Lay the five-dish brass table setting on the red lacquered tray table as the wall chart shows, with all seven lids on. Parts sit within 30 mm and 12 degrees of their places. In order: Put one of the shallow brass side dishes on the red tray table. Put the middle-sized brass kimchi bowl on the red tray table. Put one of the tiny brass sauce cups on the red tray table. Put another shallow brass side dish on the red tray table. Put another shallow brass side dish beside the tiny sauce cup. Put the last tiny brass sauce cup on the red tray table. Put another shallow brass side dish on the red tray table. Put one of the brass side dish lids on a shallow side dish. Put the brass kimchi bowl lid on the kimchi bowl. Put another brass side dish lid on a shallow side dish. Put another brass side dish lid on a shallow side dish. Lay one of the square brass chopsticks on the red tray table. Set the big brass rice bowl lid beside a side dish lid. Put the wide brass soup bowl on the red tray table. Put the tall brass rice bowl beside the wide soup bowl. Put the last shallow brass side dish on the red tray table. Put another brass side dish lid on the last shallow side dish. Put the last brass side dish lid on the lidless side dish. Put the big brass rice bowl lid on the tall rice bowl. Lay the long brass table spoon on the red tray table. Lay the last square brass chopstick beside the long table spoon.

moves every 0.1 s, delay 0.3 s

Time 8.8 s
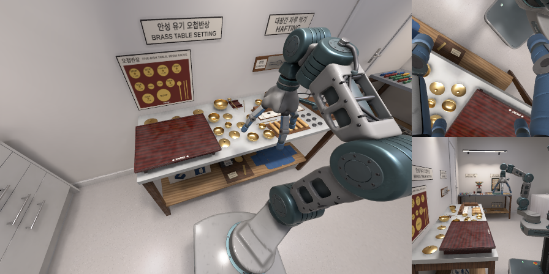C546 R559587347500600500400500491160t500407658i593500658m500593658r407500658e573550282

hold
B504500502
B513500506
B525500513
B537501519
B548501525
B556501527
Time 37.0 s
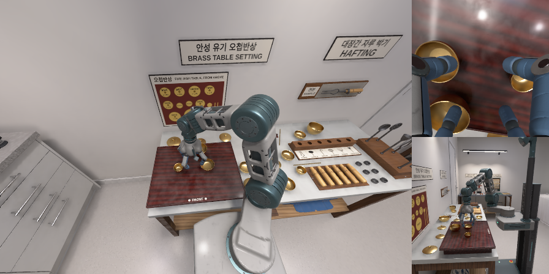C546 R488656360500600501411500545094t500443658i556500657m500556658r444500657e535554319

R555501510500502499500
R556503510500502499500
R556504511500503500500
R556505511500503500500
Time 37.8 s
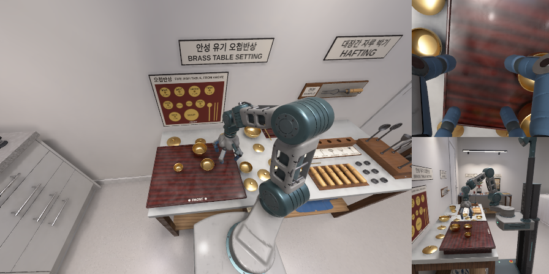C546 R535658369499600500414500551095t500443658i557500657m500557658r443500657e558552314

R555507510500502500500e523506504
R555508510500503500500
R555509510
R554509511501502499500
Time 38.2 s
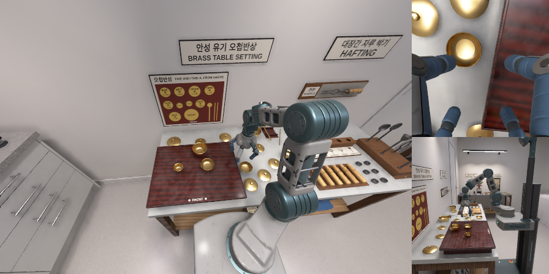C546 R558661373500600500415500553095t500443658i557500657m500557658r443500657e567554315

R554509511501503499500
R556509511
R555510511500503500500
R554511511
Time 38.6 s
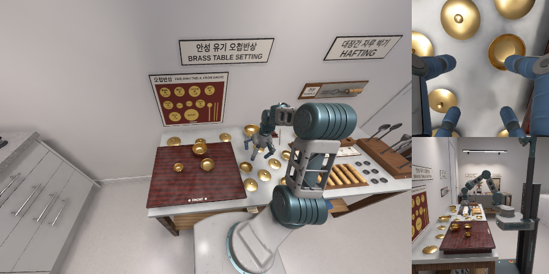C546 R581665378500600500417500556095t500443658i557500657m500557658r443500657e576558320

R554511510501502499500
R555511510501503499500
R555511510
R554513511500502500500
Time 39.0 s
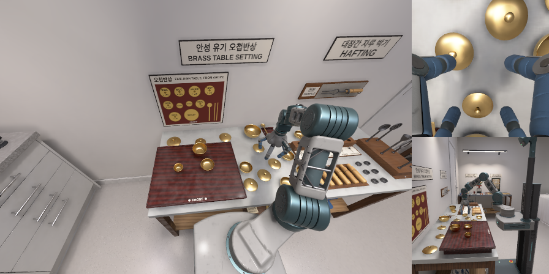C546 R604669382500600499419500559095t500443658i557500657m500557658r443500657e587564325

R554514511501502499500
R548513510501502499500
R538512507501502499500
R524509505
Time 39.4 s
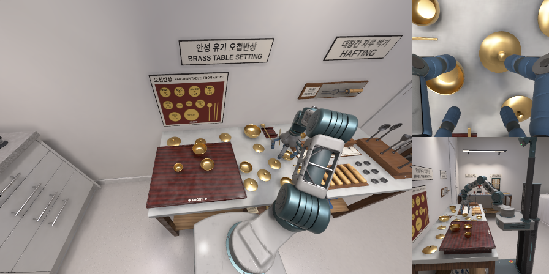C546 R628675387499600499421500561095t500443658i557500657m500557658r443500657e598574331

R510504503
hold
hold
R500500500
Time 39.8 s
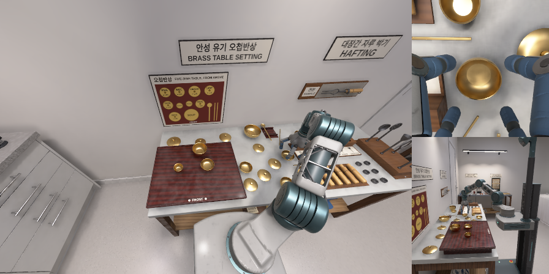C546 R639678389500600500422500563095t500443658i557500657m500557658r443500657e604582334

R500501500
R500508501
R500515502
R501519502e504512504
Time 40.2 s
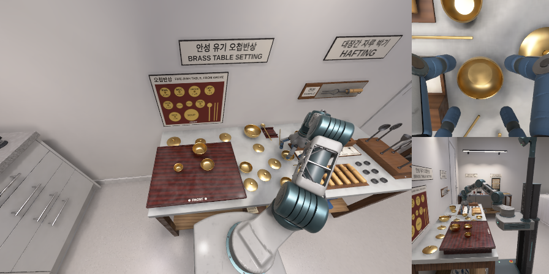C546 R639678389500600500422500563095t500443658i557500657m500557658r443500657e604581334

R500518501t500506500i494500500m500494500r506500500e504512503
R500515500t500501500i498500500m500498500r502500500
R500511500t500505499i492500499m500492499r508500499
Rt500505500i495500500m500495500r505500500
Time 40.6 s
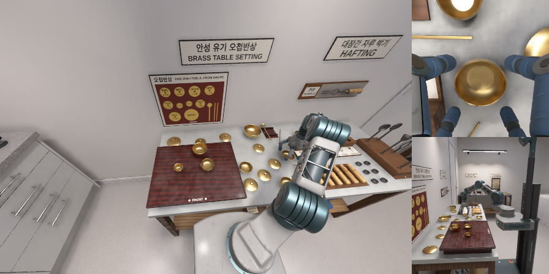C546 R639685390500600500422500563094t500444658i556500657m500556658r443500657e605586336

Rm500495500r505500500
R500500499t500505500i496500500m500495500r504500500
Rt500501500i498500500m500498500r502500500
R500500500t500506499i491500499m500491499r509500499
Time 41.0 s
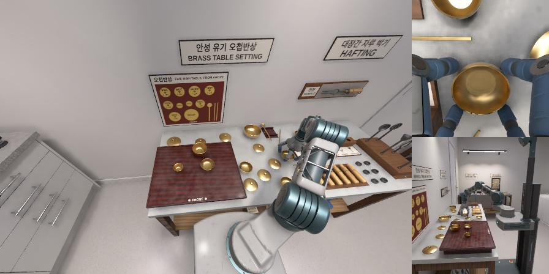C546 R639688390500600500422500563081t500450657i550500657m500550657r450500657e606587336

Rt500510498i485500497m500485497r515500497
Rt500512497i482500496m500482495r517500496
Rm500483496
Rt500510498
R497495500m500484496
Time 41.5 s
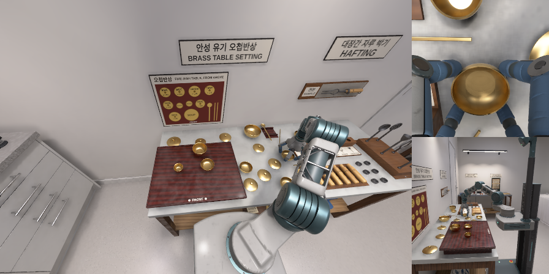C546 R639688389500600500422500563074t500453657i547500657m500546657r454500657e606587336

R491486500t500509498
R478478500
R463473499
R451474499
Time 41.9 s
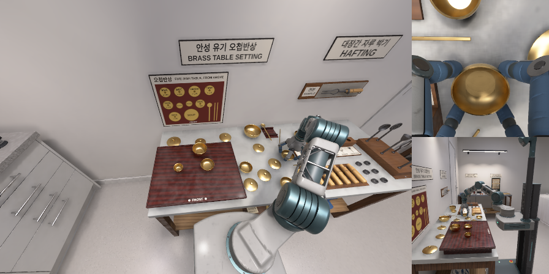C546 R638686389500600500422500563073t500454657i547500657m500546657r454500657e604585336

R446478499
R445481499
R445483499
R443485498
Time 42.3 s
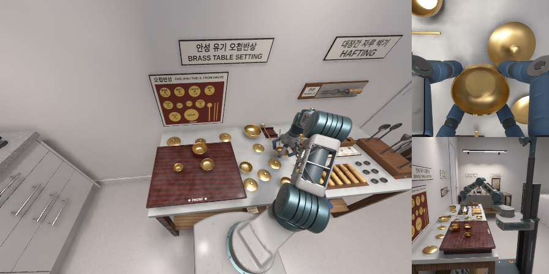C546 R619676389501600501422500563074t500453657i547500657m500546657r454500657e594573333

R443486499e474487493
R443487499
R444488498
R443489499
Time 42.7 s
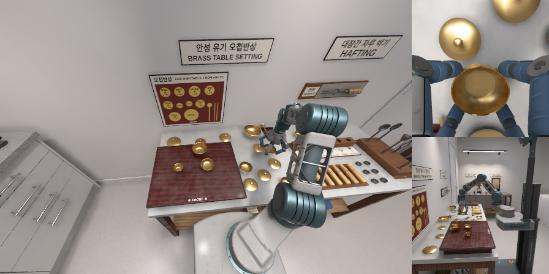C546 R596669389501600501422500563074t500453657i547500657m500546657r454500657e582565329

R443489499
R443489499
R443490499499499500500
R443491499
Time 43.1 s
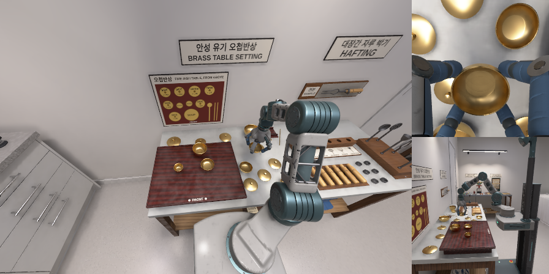C546 R572665388501600501422500563074t500453657i547500657m500546657r454500657e571560327

R443492499
R443491499
R443492499
R442492499
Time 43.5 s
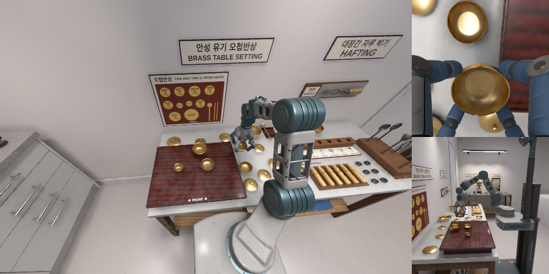C546 R548661387501600500422501562074t500453657i547500657m500546657r454500657e559558327

R442493499e476503505
R442494499
R443494498
R442495499500499501500
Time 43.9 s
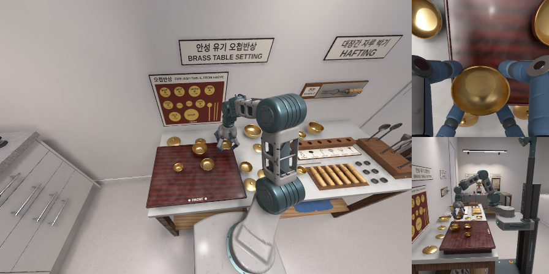C546 R524658387501600500422501562074t500453657i547500657m500546657r454500657e549558329

R442496499
R443497499
R443497499
R443499498
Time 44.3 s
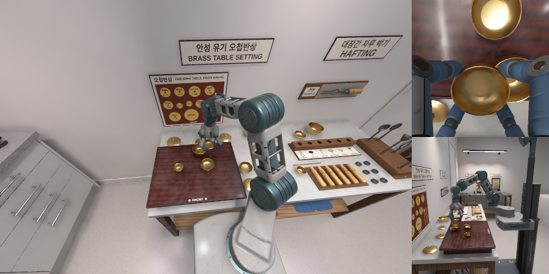C546 R500656386500600500421500562074t500453657i547500657m500546657r454500657e536560332

R443500498
R447505499
R455511499
R470521500
